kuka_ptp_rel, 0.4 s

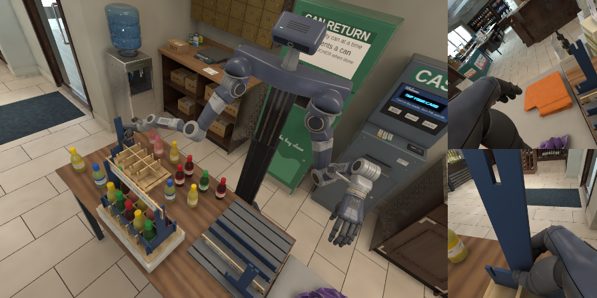R joints 29 43 84 56 9 -32 -13, 379 -720 95, 67 -14 -73, -19 -98 1, 3, tips 15 39 125, 24 57 125, 6 57 125, -10 43 56, -22 41 51. L joints 80 32 -37 117 46 -91 -14, 424 410 347, 24 1 -97, -97 -4 -24, 96, tips 15 12 123, 21 -106 124, 4 -106 125, -13 -107 122, -28 -104 102. Torso joints 786. Base. Camera 991 160 1013, -69 -27 -67, -48 86 15

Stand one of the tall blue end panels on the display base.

R: PTP_REL {A1 -0.05, A2 -0.12, A3 -0.03, A4 -0.05, A5 0.20, A6 0.10, A7 -0.07}
R: GRIP(19.2)
R: SET_thumb({thumb_x -0.1, thumb_y -11.3, thumb_z 0.2})
R: SET_index({index_x 0.2, index_y 10.3, index_z 0.2})
R: SET_middle({middle_x 0.1, middle_y 9.5, middle_z 0.2})
R: SET_ring({ring_x 0.1, ring_y -1.3, ring_z 2.1})
R: SET_little({little_x -0.4, little_y 0.0, little_z 3.1})
